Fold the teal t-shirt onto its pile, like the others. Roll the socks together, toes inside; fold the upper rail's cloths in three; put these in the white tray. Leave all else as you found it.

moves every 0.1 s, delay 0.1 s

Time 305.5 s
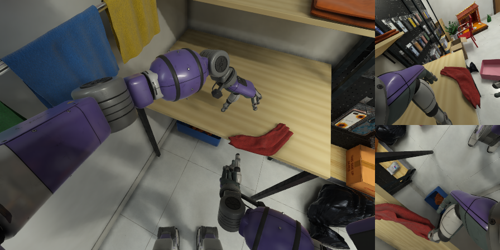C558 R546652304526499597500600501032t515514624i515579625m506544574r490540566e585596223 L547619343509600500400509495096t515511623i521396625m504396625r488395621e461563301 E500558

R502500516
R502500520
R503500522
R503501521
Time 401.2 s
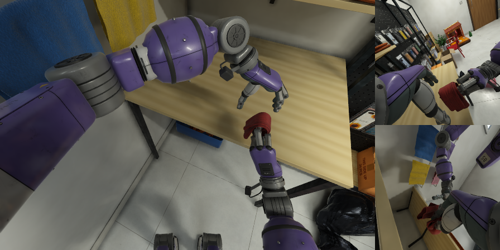C558 R556612314520501598444418512001t508539623i523550626m506560624r490543556e554600199 L552594324511599492402512515084t515503625i521404626m504404626r487403621e457552302 E500558

L510510494
L507512496500501499500
L503513498e502504499
L502513498e501501500
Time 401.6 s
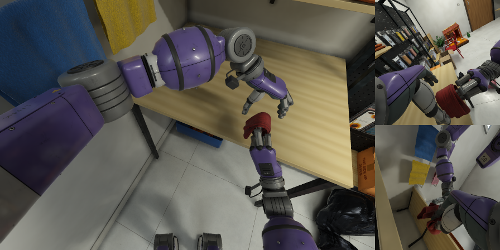C558 R556612314520501598444418512001t508539623i523550626m506560624r490543556e554599199 L556599322512599492403514518084t515503625i521404626m504404626r487403621e461555301 E500558

L502513499e501501500
L502513499e502501499
L501514499e502502499
L501513499
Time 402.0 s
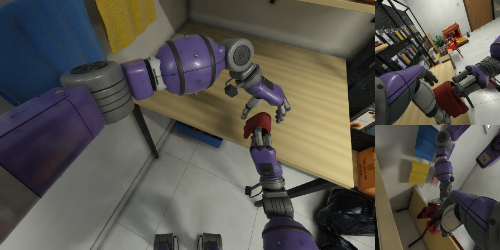C558 R556612314520500598444418512001t508539623i523550626m506560624r490543556e554600199 L556604321512599492403514518084t515503625i521404626m504404626r487403621e461555301 E500558

L501514499
L501511499
L501508500
hold
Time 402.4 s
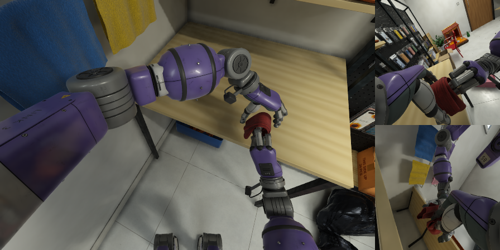C558 R556612314520501598444418512001t508539623i523550626m506560624r490543556e554599199 L557609321512599492403514518084t515503625i521404626m504404626r487403621e462557300 E500558

hold
hold
L500500500
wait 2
L500499500t500498500i500502500m500502500r500504500
Lt500493500i500508500m500508500r500509500
L500498500t500489500i500511500m500511500r500513500
